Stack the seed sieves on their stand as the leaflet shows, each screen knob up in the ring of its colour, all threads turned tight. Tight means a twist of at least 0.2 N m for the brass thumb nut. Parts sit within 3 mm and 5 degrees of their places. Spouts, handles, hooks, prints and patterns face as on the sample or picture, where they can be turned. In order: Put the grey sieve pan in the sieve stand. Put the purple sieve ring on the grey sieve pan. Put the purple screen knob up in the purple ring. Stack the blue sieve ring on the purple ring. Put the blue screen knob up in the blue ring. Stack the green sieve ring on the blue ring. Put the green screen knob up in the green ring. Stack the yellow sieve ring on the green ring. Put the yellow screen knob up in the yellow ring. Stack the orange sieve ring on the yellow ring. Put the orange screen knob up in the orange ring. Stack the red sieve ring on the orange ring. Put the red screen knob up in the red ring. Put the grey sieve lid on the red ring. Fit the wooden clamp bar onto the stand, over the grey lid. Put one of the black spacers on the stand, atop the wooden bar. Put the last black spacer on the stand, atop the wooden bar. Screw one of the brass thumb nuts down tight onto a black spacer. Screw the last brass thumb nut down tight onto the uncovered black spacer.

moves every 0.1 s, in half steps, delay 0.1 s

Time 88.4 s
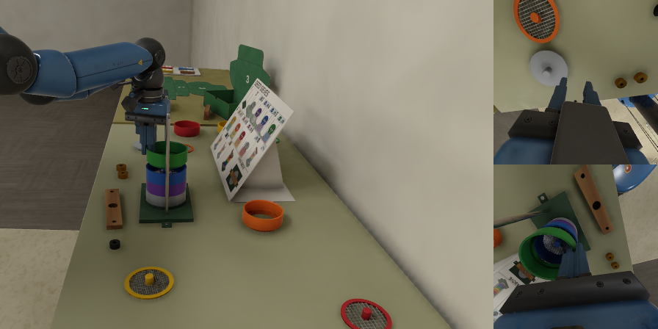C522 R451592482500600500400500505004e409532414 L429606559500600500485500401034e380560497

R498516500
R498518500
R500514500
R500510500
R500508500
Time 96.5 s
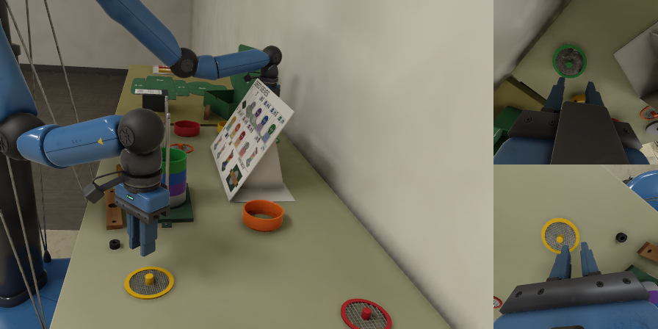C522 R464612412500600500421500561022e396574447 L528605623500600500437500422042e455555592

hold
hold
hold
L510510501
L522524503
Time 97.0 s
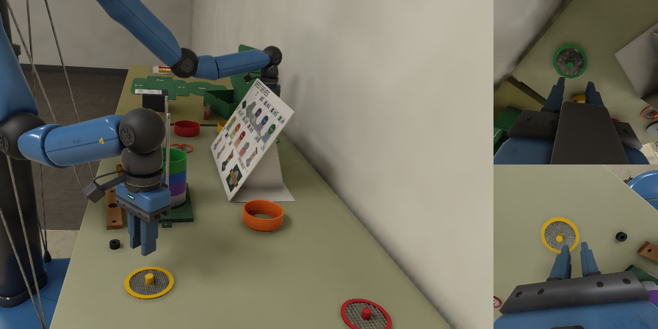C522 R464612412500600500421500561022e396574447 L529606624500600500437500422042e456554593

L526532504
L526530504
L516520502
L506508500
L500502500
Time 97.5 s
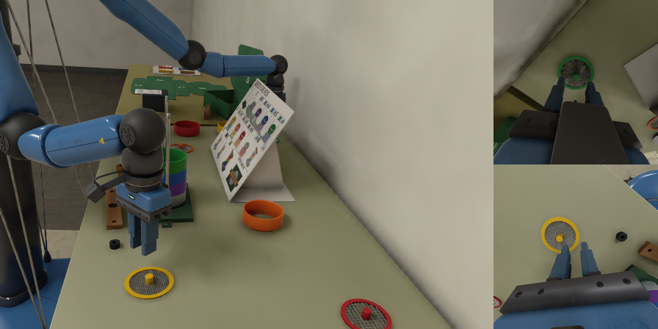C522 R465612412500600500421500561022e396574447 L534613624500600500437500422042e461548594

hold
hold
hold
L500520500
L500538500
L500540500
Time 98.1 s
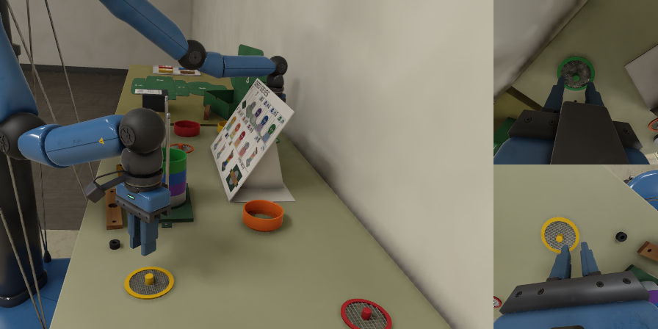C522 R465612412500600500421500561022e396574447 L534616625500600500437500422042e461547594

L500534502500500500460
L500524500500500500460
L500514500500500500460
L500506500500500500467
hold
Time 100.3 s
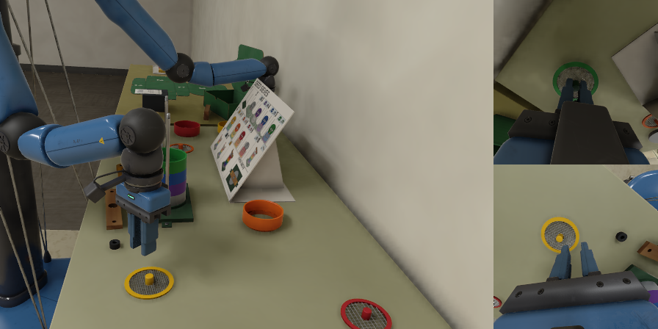C522 R465612412500600500421500561022e396574447 L526614620500600500437500423014e452558590

R500478500e500478500 L500478500e500478500
R498468500e500466500 L500468500e498466500
R498458500e500460500 L498458500e498462500
R498450500e502458500 L498450500e500460500
R500450500e502458499 L498448500e500460500
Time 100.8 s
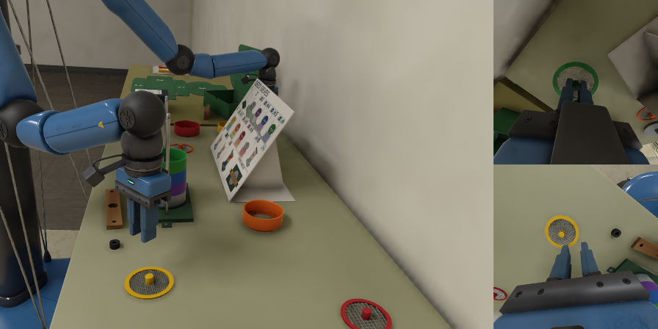C522 R465602412500600500421500561022e396565447 L526604619500600500437500423014e452550590

R500456500e500458500 L500454500e500458500
R500460502e500458500 L500460500e500458500
R500460502e500460500 L500460500e500458500
R500458500e500460500 L500458500e500460500
R498460500e500460500 L500462500e500460500
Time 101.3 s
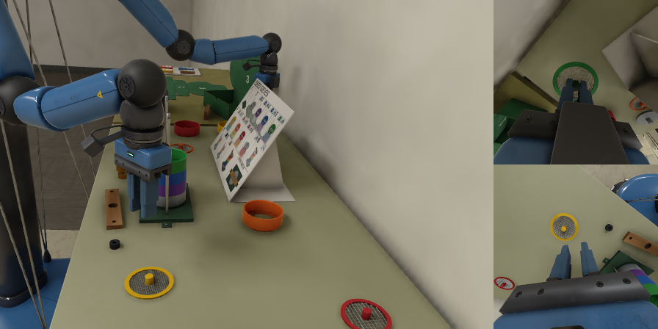C522 R465590412500600500421500561022e396554447 L526592619500600500437500423014e452538590

R498460500e500460500 L498460500e500460500
R500460500e500460500 L498458500e498460500
R500458500e500460500 L500458500e500460500
R500462500e500460500 L500462500e500460500
R500460500e500460500 L500460500e500460500
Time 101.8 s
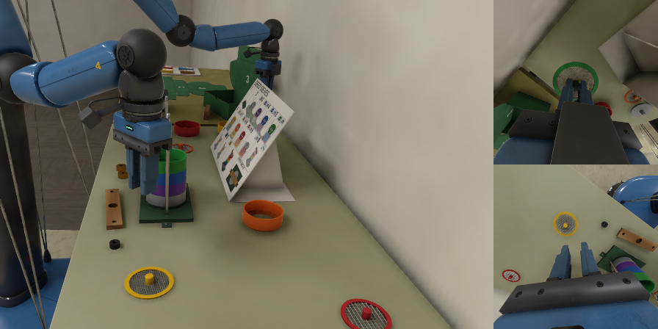C522 R465579412500600500421500561022e396543447 L526581619500600500437500423014e452527590

R500460500e500460500 L500460500e500460500
R500460500e500460500 L500460500e500460500
R498460500e500460500 L498460500e500460500
R498460500e500460500 L498460500e500460502
R500464500e500460500 L500462502e500460502
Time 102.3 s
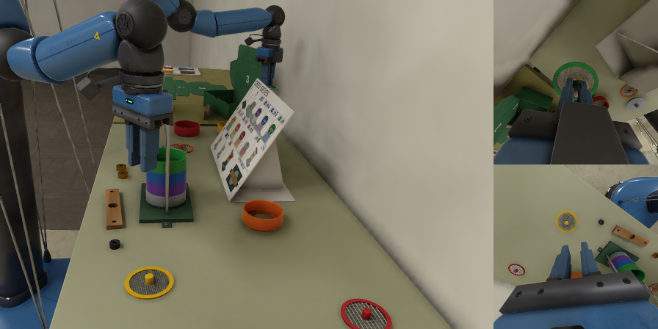C522 R465568412500600500421500561022e396531447 L526570619500600500437500423014e452516590

R500470500e498462501 L500470502e500460502
R500480500e498470501 L500480500e498470500
hold
R500498500
L500498500
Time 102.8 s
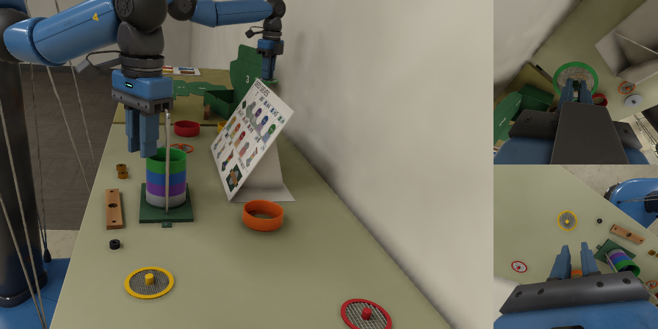C522 R465564412500600500421500561022e396526447 L526566619500600500437500423014e452510590

R500496500
hold
L496496499
L479498493
L456500487
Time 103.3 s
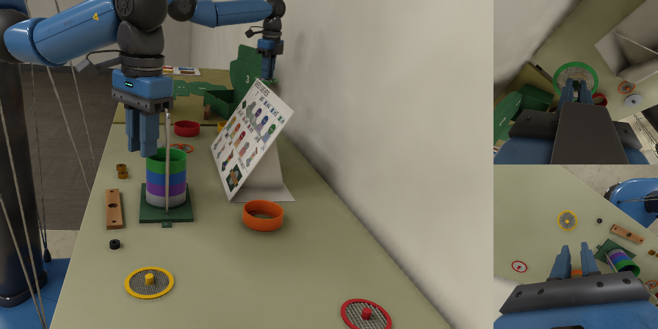C522 R465563412500600500421500561022e396526447 L524565619500600500437500423014e450511589

L430504476498502500500
L412504465
L407506452500502502500
L410510440500504502500
L422514425
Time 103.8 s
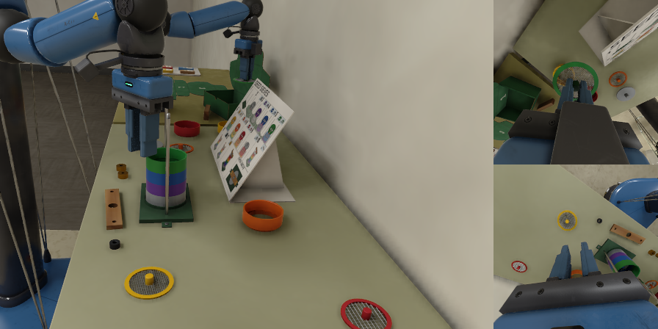C522 R464563412500600500421500561022e396526447 L502567608501600500435501424014e429526580

L438516412500502502500
L454518404500504502500
L464518398
L471514394500502500500
L476510393500502500500
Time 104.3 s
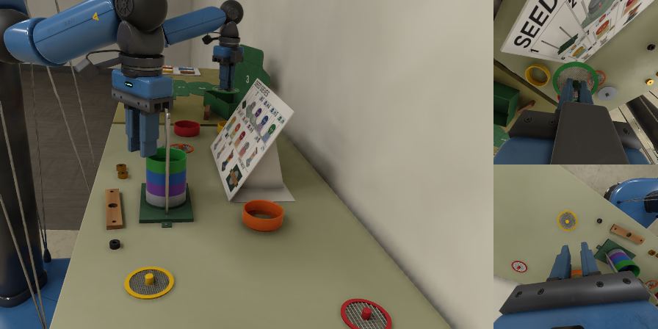C522 R465563412500600500421500561022e396526447 L490571581500600501433501426014e413532570

L478508393498504500500
L478504393
L480500392498502500500
L480500392498502501500
L480500392498504501500
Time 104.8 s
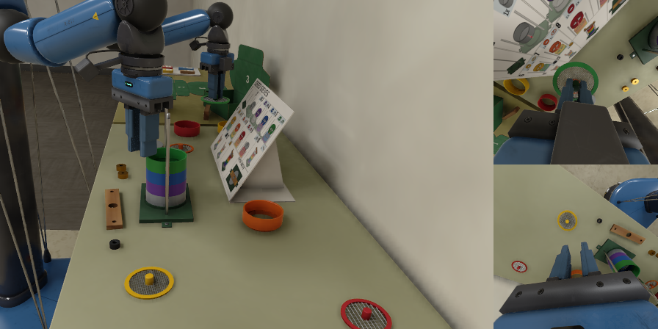C522 R465563412500600500421500561022e396526447 L484572552500600500431501427014e407533565

L482498390
L484498391500502500500
L487500389500502500500
L489502390498502500500
L491504388498502500500
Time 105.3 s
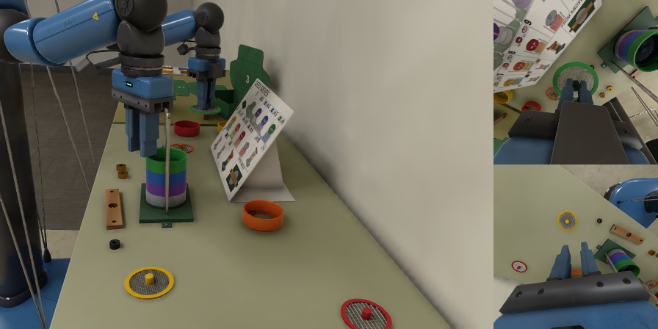C522 R465563412500600500421500561022e396526447 L479572522501600501430501429014e410532558

L491506390498504501500
L486504391
L473502394498502500500
L460504399
L445518414500504500500
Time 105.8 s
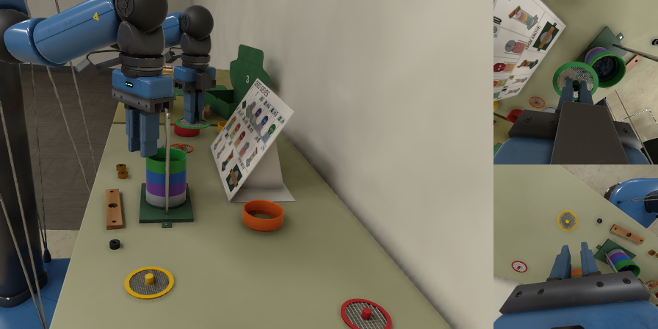C522 R465563412500600500421500561022e396526447 L473574492501600500428500431014e415529547

L437536430
L454548455
L474552479
L491538494
L498520500498502500500
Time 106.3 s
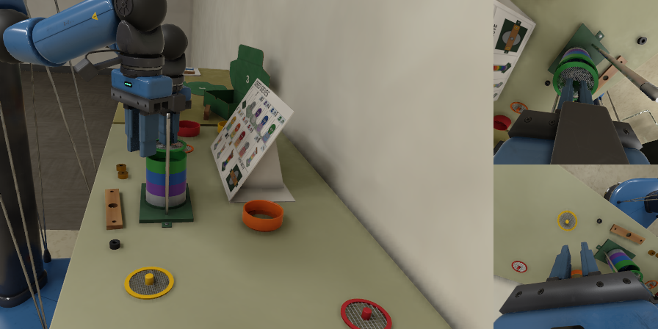C522 R464563412500600500421500561022e396526447 L463586482500600500427500432014e413529544

hold
L498502500
hold
hold
L500506502
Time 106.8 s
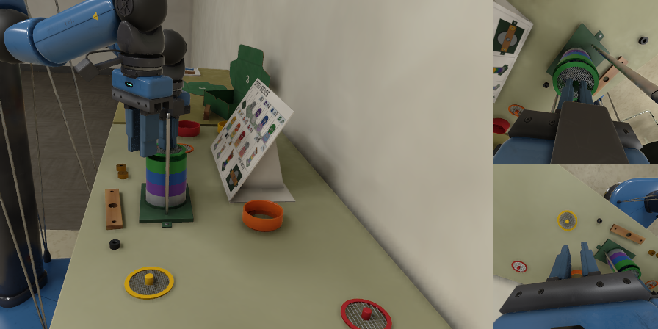C522 R464563412500600500421500561022e396526447 L463587481501600500426500432014e412529544

L500516502
L498518501
L498516501
L500516500
L500516500
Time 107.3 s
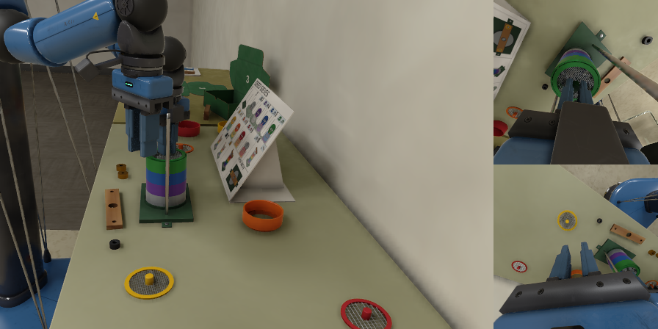C522 R465563412500600500421500561022e396526447 L462591482500600500426500432014e412530544

L500516500
L500518500
L500518500
L500516500
hold
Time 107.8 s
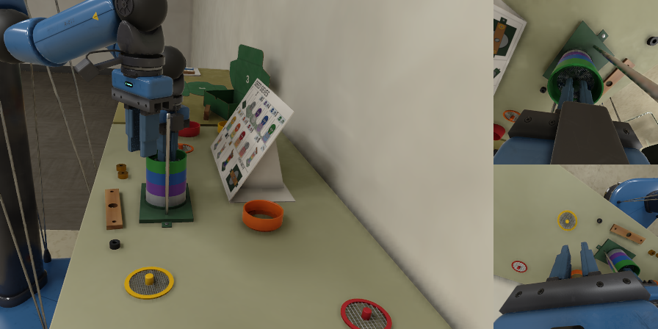C522 R465563412500600500421500561022e396526447 L462596482500600500426500432014e412529544

hold
L500500500500500500520
hold
hold
hold
hold
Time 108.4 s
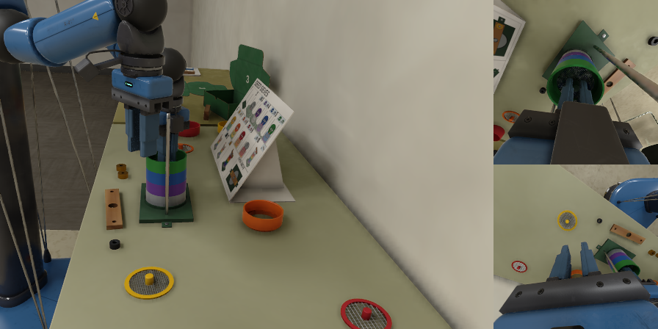C522 R465563412500600500421500561022e396526447 L462597482500600500426500432028e412529544

hold
L498498500
L498484500
L500468500
L500458502
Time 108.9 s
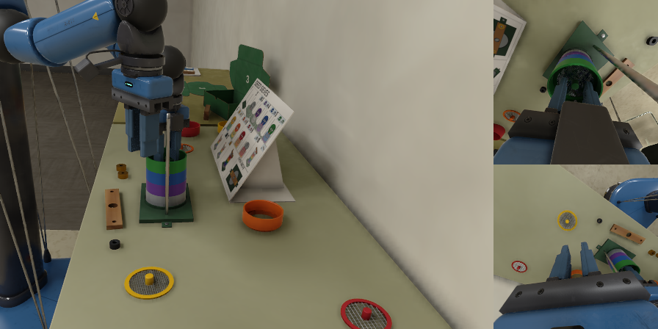C522 R465563412500600500421500561022e396526447 L462593481500600500426500432034e412529544

L503454505500500500497
L518452519500498500497
L538454538
L553476559501498502500
L561502575502498500500
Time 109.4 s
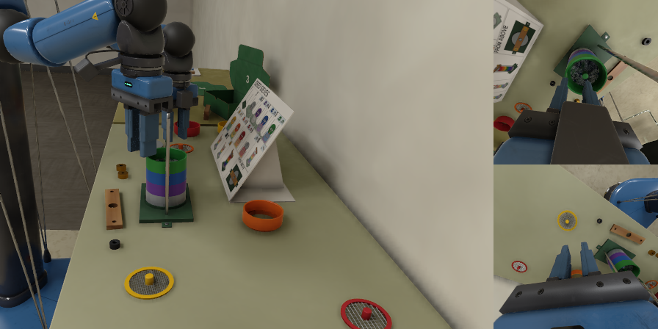C522 R464563412500600500421500561022e396526447 L470582490500600500427500432031e414530547

L556514588
L544518596500498500500
L530516601
L520516602
L513516604
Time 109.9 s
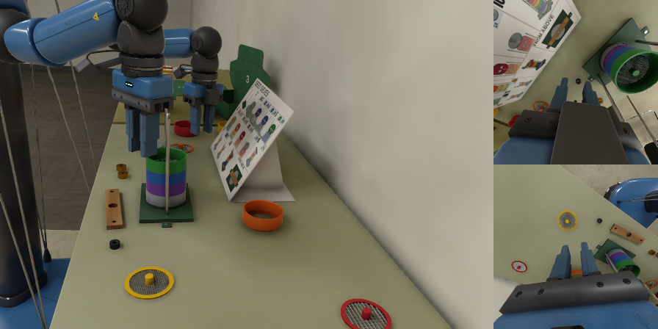C522 R465563412500600500421500561022e396526447 L481587516499600499428499431031e412532557

L508516605
L506516605
L506516607502502499500
L504514606
L504512606
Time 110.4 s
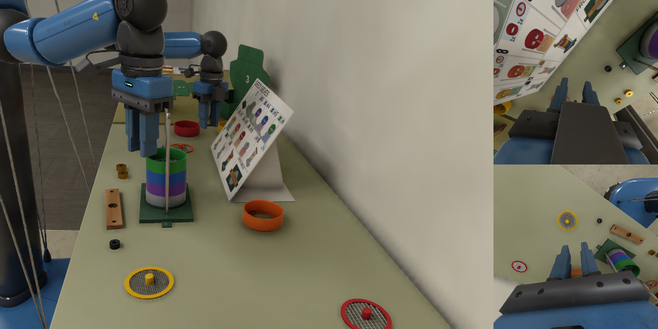C522 R465563412500600500421500561022e396526447 L482591546500600500427500431031e405534564

L502512606500500500500
L504512606
L504510606
L506510607
L506512605
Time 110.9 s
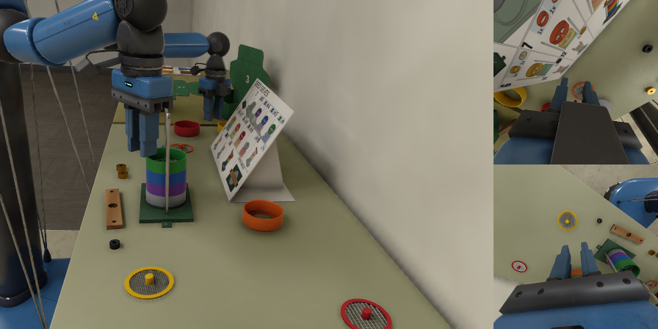C522 R465563412500600500421500561022e396526447 L483594575500600499427499431031e404534568

L508512605502502500500
L510512608
L510514606
L512512606
L512514606
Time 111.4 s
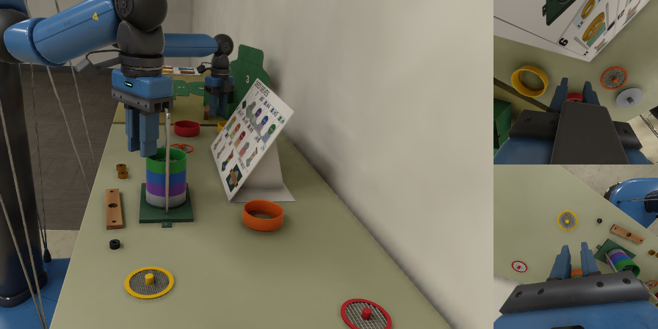C522 R465563412500600500421500561022e396526447 L485598605500600499427499432031e412532575

L512526600
L512538592
L510544565
L507546537
L502532515
